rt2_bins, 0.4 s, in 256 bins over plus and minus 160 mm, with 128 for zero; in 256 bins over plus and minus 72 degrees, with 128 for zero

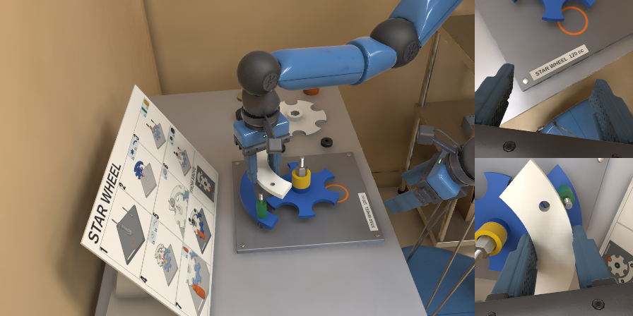R 610 63 985, 0 0 -100, 94 35 0, 39. L 349 133 967, 50 -40 -77, -62 -78 0, 80. Base. Camera 656 755 1611, 0 -76 -65, -100 5 -7

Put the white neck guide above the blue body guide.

0 144 126 118 127 127 127 255 128 128 128 128 128 128 39 128 128 128
